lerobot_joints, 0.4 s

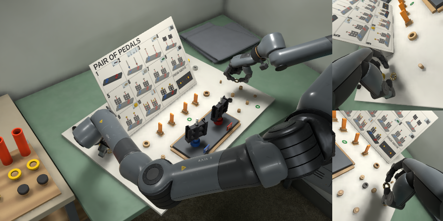R joints 3 79 -37 122 36 -38 43, 496 -299 89, 0 2 -100, 96 26 1, 6, tips 17 29 108, 25 60 109, 6 44 65, -13 42 58. L joints 45 45 -49 64 94 -49 -61, 667 243 31, 12 3 -99, -40 92 -2, 17, tips 17 -23 108, 26 -69 109, 6 -44 75, -13 -40 66. Torso joints 720. Base. Camera -31 740 1045, 46 -54 -71, -76 -66 0
{"right_j1.pos": 3.5, "right_j2.pos": 78.7, "right_j3.pos": -36.5, "right_j4.pos": 121.9, "right_j5.pos": 35.7, "right_j6.pos": -37.7, "right_j7.pos": 43.3, "right_grip.pos": 7, "right_thumb_x.pos": 17.1, "right_thumb_y.pos": 29.1, "right_thumb_z.pos": 107.8, "right_index_x.pos": 25.1, "right_index_y.pos": 59.6, "right_index_z.pos": 108.7, "right_middle_x.pos": 5.6, "right_middle_y.pos": 44.5, "right_middle_z.pos": 65.0, "right_ring_x.pos": -13.5, "right_ring_y.pos": 42.4, "right_ring_z.pos": 57.8, "left_j1.pos": 44.6, "left_j2.pos": 45.1, "left_j3.pos": -49.4, "left_j4.pos": 64.2, "left_j5.pos": 94.3, "left_j6.pos": -49.3, "left_j7.pos": -61.0, "left_grip.pos": 18, "left_thumb_x.pos": 17.3, "left_thumb_y.pos": -22.8, "left_thumb_z.pos": 107.7, "left_index_x.pos": 26.0, "left_index_y.pos": -69.4, "left_index_z.pos": 108.7, "left_middle_x.pos": 5.6, "left_middle_y.pos": -43.5, "left_middle_z.pos": 74.6, "left_ring_x.pos": -13.1, "left_ring_y.pos": -40.2, "left_ring_z.pos": 66.3, "t1.pos": 720.2, "forward.pos": 0.0, "left.pos": 0.0, "turn_left.pos": 0.0}

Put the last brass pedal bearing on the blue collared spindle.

{"right_j1.pos": 8.1, "right_j2.pos": 77.2, "right_j3.pos": -37.9, "right_j4.pos": 132.2, "right_j5.pos": 36.7, "right_j6.pos": -45.3, "right_j7.pos": 43.0, "right_grip.pos": 0, "right_thumb_x.pos": 18.1, "right_thumb_y.pos": 33.2, "right_thumb_z.pos": 106.4, "right_index_x.pos": 25.1, "right_index_y.pos": 55.6, "right_index_z.pos": 106.7, "right_middle_x.pos": 5.6, "right_middle_y.pos": 44.5, "right_middle_z.pos": 64.9, "right_ring_x.pos": -13.4, "right_ring_y.pos": 42.4, "right_ring_z.pos": 57.7, "left_j1.pos": 44.3, "left_j2.pos": 42.3, "left_j3.pos": -49.1, "left_j4.pos": 59.9, "left_j5.pos": 94.5, "left_j6.pos": -48.6, "left_j7.pos": -64.2, "left_grip.pos": 18, "left_thumb_x.pos": 17.6, "left_thumb_y.pos": -22.7, "left_thumb_z.pos": 107.7, "left_index_x.pos": 26.3, "left_index_y.pos": -69.4, "left_index_z.pos": 108.7, "left_middle_x.pos": 5.6, "left_middle_y.pos": -43.7, "left_middle_z.pos": 74.2, "left_ring_x.pos": -13.3, "left_ring_y.pos": -40.2, "left_ring_z.pos": 66.4, "t1.pos": 720.1, "forward.pos": 0.0, "left.pos": 0.0, "turn_left.pos": 0.0}
